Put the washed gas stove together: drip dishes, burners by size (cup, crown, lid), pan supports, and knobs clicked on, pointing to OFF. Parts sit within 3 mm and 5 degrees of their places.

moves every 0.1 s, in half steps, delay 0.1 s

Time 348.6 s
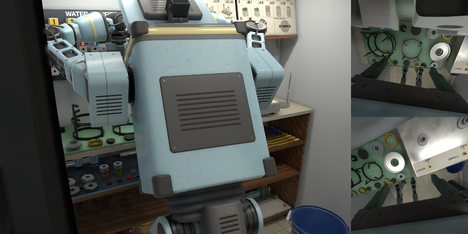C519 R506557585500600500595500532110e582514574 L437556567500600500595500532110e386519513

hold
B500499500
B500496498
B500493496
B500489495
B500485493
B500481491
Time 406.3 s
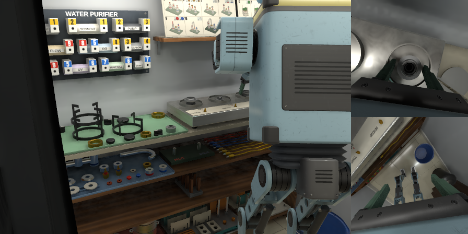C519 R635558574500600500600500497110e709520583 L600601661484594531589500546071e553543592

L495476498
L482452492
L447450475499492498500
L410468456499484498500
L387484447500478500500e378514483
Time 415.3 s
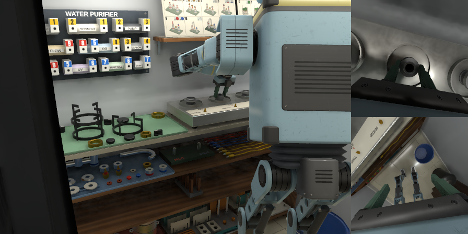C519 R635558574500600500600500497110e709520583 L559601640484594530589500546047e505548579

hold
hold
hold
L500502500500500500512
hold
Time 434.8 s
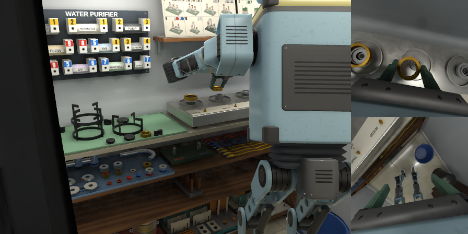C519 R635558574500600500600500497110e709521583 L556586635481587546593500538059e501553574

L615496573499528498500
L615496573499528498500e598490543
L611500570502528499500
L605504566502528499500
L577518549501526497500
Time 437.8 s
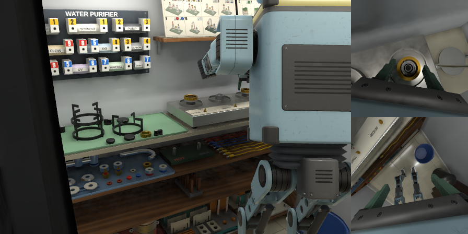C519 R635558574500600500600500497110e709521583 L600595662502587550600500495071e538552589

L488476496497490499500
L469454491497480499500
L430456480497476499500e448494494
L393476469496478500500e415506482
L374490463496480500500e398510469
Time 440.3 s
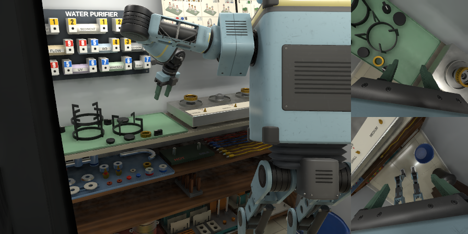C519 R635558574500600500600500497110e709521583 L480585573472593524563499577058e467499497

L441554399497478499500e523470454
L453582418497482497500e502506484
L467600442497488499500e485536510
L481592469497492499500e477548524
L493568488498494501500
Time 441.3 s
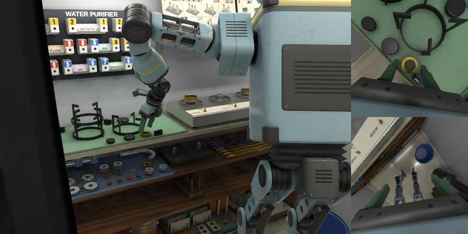C519 R635558574500600500600500497110e709520583 L465613547470594516547500588058e467502492

hold
hold
L499510503
L498522507
L498524507
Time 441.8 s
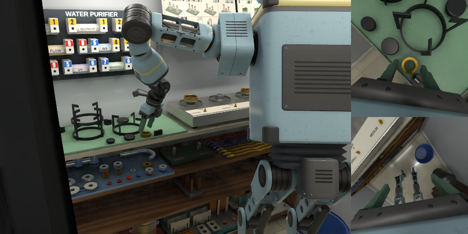C519 R635558574500600500600500497110e709521583 L465614547470594516547500588058e466504494

L499520503
L500512500
L500508500
hold
hold
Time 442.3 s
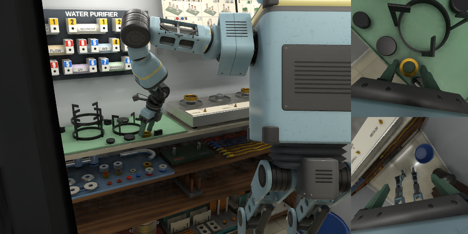C519 R635558574500600500600500497110e709521583 L465618548470594516547500588058e466506495

L500500500500500500482
hold
hold
hold
hold
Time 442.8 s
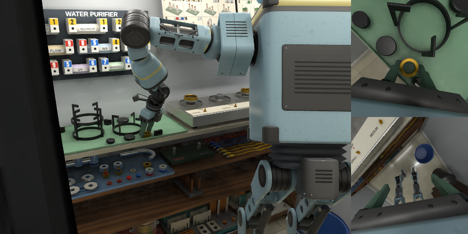C519 R635558574500600500600500497110e709521583 L465618548470594516547500588047e466506496

L500500500500500500492
hold
hold
L503474501
L505444502
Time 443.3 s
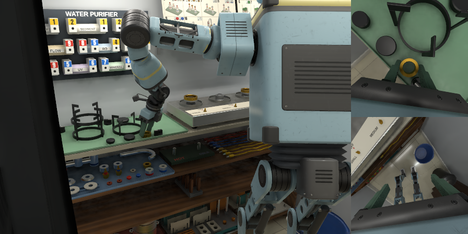C519 R635558574500600500600500497110e709521583 L465618548470594516547500588046e466506496

L521422511500502500500
L539416523500506500500e517464472
L549424543500508500500e508484488
L554440562502510499500e494508513
L558458578499512498500e481532540
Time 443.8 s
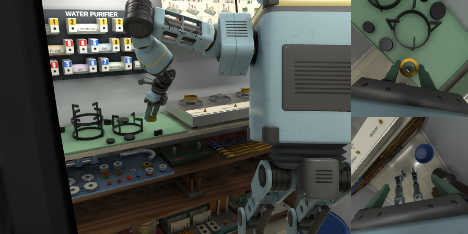C519 R635558574500600500600500497110e709521583 L472599553470594517550500587046e469497490

L555472586500512500500
L555482590500512500500
L555484592502512499500
L557486591502512499500
L559486591500512500500
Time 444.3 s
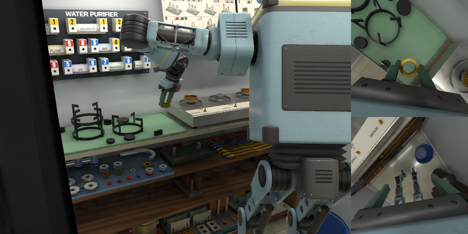C519 R635558574500600500600500497110e709521583 L487592576473594520559500580046e463510506

L561486586500512500500
L565486584502514499500
L568484581503516501500
L572484579501518502500e532558597
L576484578500518500500
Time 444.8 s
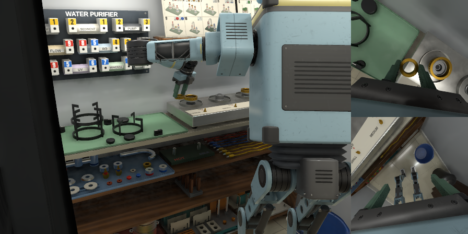C519 R635558574500600500600500497110e709521583 L506588602476594524570500571046e467534536

L579484575500516500500
L579486570500516500500
L582484567502516499500
L584484562502516499500
L587486558502514499500
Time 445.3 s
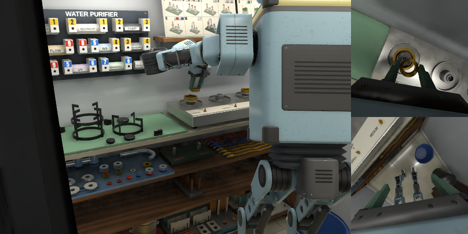C519 R635558574500600500600500497110e709521583 L525584620480594527580500561046e478542556

L591492557500514500500
L590502555500516500500
L581516548501514502500
L569526540502510499500
L557532529502506499500
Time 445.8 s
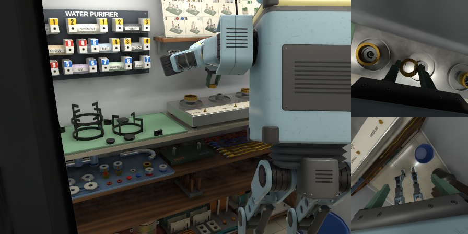C519 R635558574500600500600500497110e709521583 L550585636483594530587500548046e500547576

L540532521502504499500
L527526513
L511512506
L504504500
L500502500
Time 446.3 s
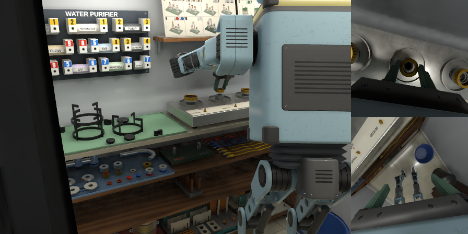C519 R635558574500600500600500497110e709521583 L558591640484594531589500546046e505549579

hold
hold
hold
L499508498
L500518496
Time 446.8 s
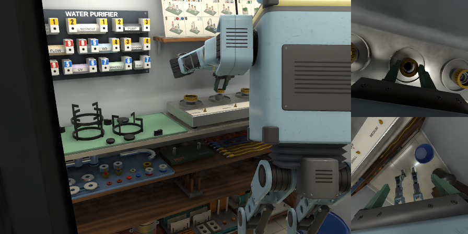C519 R635558574500600500600500497110e709521583 L558591641485594531589499546046e506549579

L500520496
L500512500
L501508502
L500506500
hold
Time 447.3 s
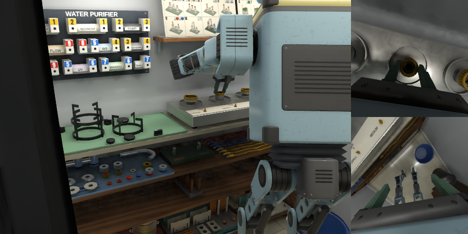C519 R635558574500600500600500497110e709521583 L558595640485594531589499546046e506551578

hold
hold
hold
hold
L500502500500500500512
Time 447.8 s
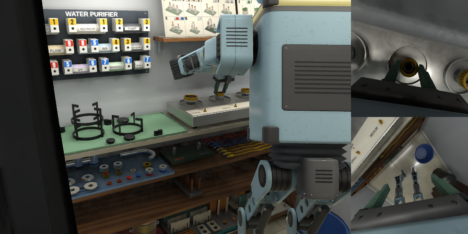C519 R635558574500600500600500497110e709521583 L558595640484594531589500546046e505551578

hold
hold
hold
L500500500
hold
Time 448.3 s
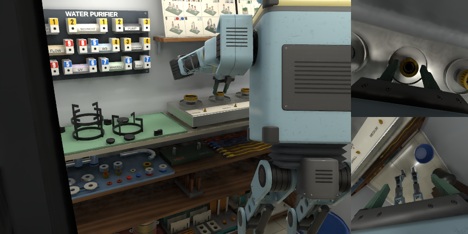C519 R635558574500600500600500497110e709521583 L558596640484594531589500546058e506551578

hold
L507484484
L510466466501496502500
L487458451503492501500
L455460445503492501500
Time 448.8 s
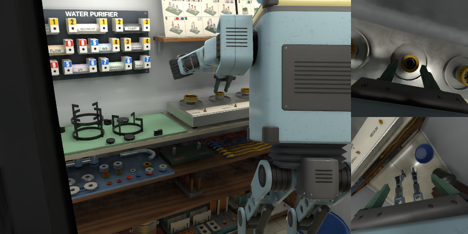C519 R635558574500600500600500497110e709521583 L560592636484594531588500547058e505550578

L422462455501492502500
L404462469501492502500
L399464477501492502500
L397468478503492503500
L394480475503492503500
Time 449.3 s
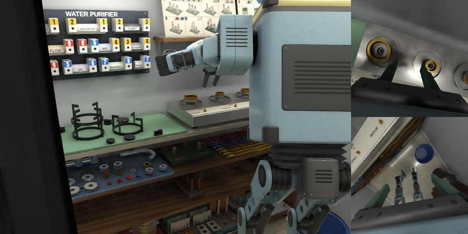C519 R635558574500600500600500497110e709521583 L540582626480593532584500554058e488544567

L393494473503492501503
L393510473501492502500
L395524474501492502503
L401540472503490503500
L404548473503490503503
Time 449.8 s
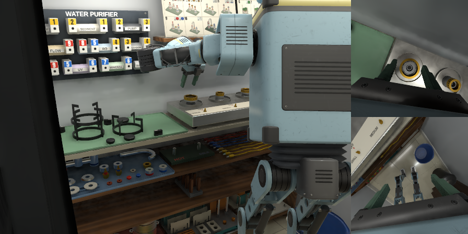C519 R635558574500600500600500497110e709521583 L511581618476592532580500560064e471537546

L408554474503492503500
L408558474503490501503
L407554472503490501500
L404548469503490503500
L401538468503492503500
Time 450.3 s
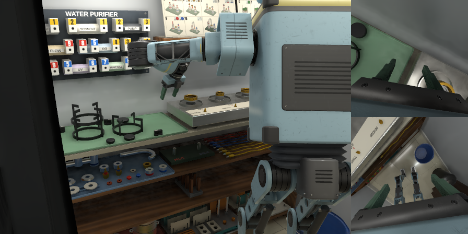C519 R635558574500600500600500497110e709521583 L486596611471590532574500567070e465530528

L399526467503492503500
L396514465501492504500
L396504464501492502500
L396496464503490501500
L396494464503490503500
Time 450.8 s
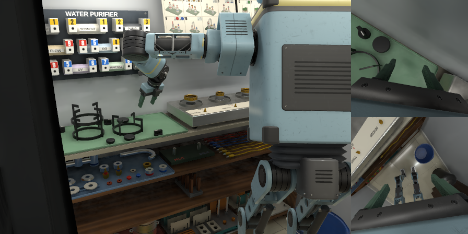C519 R635558574500600500600500497110e709521583 L458602602466589532569500572070e463520516

L403506465503490503500
L412526468501490504500e500498489
L440544478501492504500e499516503
L469550491
L488538496501498502500
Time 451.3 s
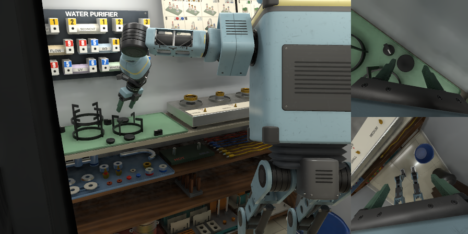C519 R635558574500600500600500497110e709520583 L433607593461587531562500578070e463518513

L497522499
L500506500
L502502499
hold
hold
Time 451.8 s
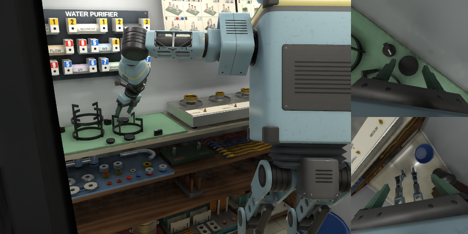C519 R635558574500600500600500497110e709520583 L432612592461587531562500579070e463519514

hold
L495512504
L492524507
L493528505
L496522501
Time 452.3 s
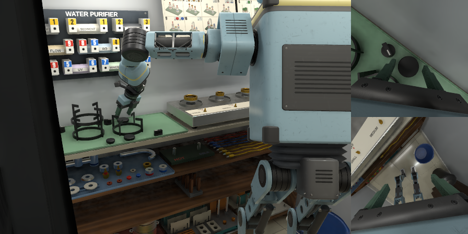C519 R635558574500600500600500497110e709520583 L432614593461587531562500579070e463521516

L498514501
L500508500
L500504500
hold
hold
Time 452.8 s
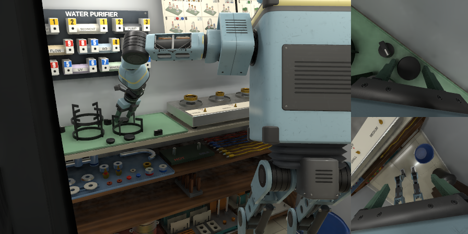C519 R635558574500600500600500497110e709520583 L431618593461587531562500579070e463523517

L500500500500500500483
hold
hold
hold
hold
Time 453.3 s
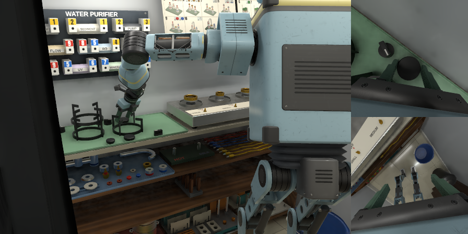C519 R635558574500600500600500497110e709520583 L431618593461587531562500579060e463523517

L500500500500500500492
hold
hold
L503474501502502499500
L505446502502504499500
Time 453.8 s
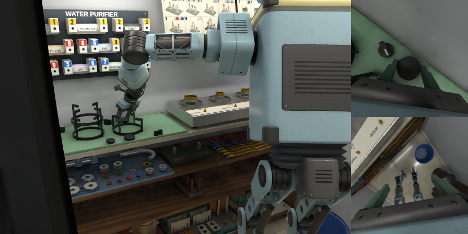C519 R635558574500600500600500497110e709520583 L431618593461587531562500579060e463523517

L520422507500508500500
L541416512500512500500
L566428519500514500500
L583450526500516500500
L593468530500516500500
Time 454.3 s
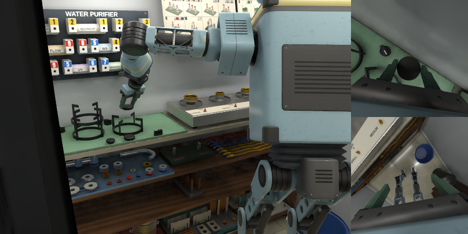C519 R635558574500600500600500497110e709520583 L440600596463587534568500573060e463514511

L597478529500516500500
L602484529500518500500
L602484529501518497500
L602482529501518497500
L602482529500520500500
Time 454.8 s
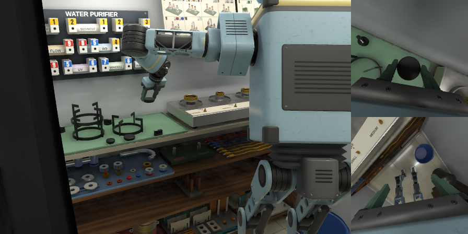C519 R635558574500600500600500497110e709520583 L467594604470587540579499561060e463517514

L602482531500522500500
L602482531500520500500
L602482529500518500500
L602482529500518500500e515544561
L602482529500518500500e519540566
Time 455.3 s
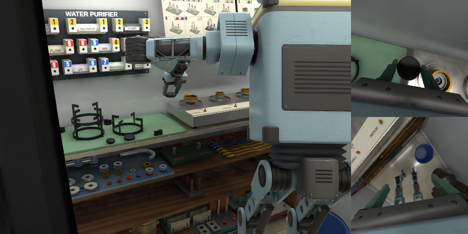C519 R635558574500600500600500497110e709520583 L494589612477587544589500546060e464528525

L596484527500516500500
L579496521502516499500
L556508517502514499500
L529512508500510500500
L510510503
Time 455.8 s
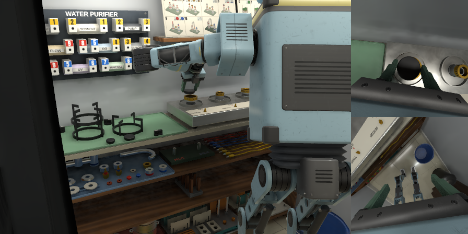C519 R635558574500600500600500497110e709521583 L517588619485586548595500531060e470538541

L502506499500502500500
hold
hold
hold
L500500500
